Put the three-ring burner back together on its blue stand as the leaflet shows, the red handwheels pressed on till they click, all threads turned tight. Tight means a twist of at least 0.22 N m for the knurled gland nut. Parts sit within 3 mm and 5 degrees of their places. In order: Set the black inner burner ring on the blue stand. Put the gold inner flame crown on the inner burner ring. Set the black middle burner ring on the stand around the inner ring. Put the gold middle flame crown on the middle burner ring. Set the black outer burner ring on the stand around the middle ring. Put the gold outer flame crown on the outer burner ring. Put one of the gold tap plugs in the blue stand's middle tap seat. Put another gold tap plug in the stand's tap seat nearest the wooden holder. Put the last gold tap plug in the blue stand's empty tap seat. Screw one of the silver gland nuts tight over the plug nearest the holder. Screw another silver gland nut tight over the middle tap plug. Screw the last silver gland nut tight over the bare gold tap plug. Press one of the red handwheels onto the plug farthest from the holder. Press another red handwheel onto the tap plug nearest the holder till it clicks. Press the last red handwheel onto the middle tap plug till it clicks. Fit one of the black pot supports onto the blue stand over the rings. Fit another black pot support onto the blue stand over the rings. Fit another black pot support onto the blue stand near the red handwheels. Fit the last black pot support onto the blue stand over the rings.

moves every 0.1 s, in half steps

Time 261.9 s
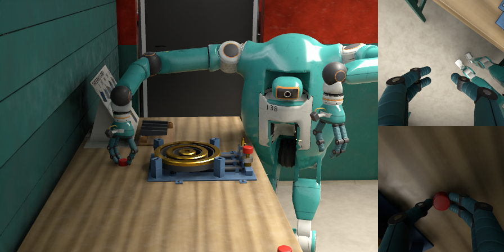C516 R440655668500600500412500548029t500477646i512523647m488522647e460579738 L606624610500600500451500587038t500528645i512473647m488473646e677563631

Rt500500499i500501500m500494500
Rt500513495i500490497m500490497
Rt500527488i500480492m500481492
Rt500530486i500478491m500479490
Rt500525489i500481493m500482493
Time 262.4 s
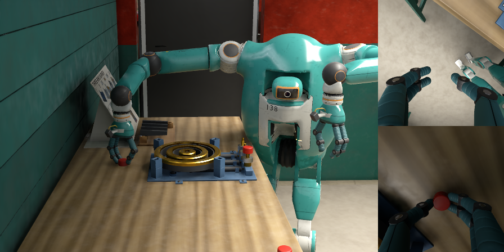C516 R440654668500600500412500548024t500479645i512521646m488519646e460579738 L606624610500600500451500587038t500528645i512473647m488473646e677563631

Rt500525489i500480493m500481493
hold
R500496500
R500488500
R500468500t500526488i500479492m500480492
R500448500
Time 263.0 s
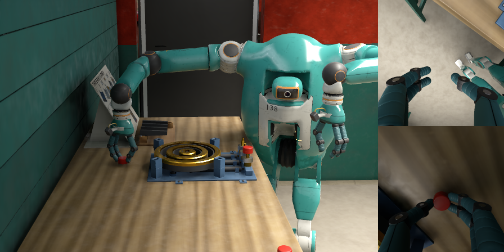C516 R440653668500600500412500548024t500479645i512521646m488519646e459578738 L606624610500600500451500587038t500528645i512473647m488473646e677563631

R500428500t500527487i500478491m500479491
R500418500t500528486
R500422500t500529486i500477491m500478491
R503436501i500476491
R500460500t500530485i500476490m500477490
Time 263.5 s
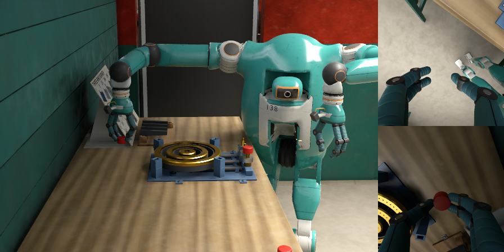C516 R440632668500600500412500548024t500479645i512521646m488519646e459570740 L606624610500600500451500587038t500528645i512473647m488473646e677563631

R499480498i500475490
R500494500m500476490
Rt500531484i500474489m500475489
Rt500532483
Ri500473489
Rt500533482i500472488m500474488
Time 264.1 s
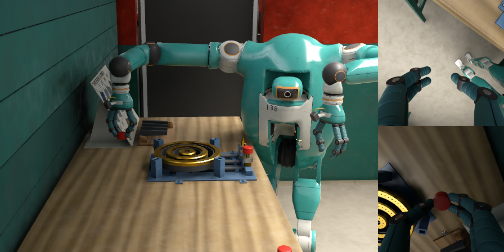C516 R440629668500600500412500548024t500480645i512521646m488519646e459569740 L606624610500600500451500587038t500528645i512473647m488473646e677563631

Rt500534482m500473488 B500502495
B500506487
B500510477
B501514468
B501518459
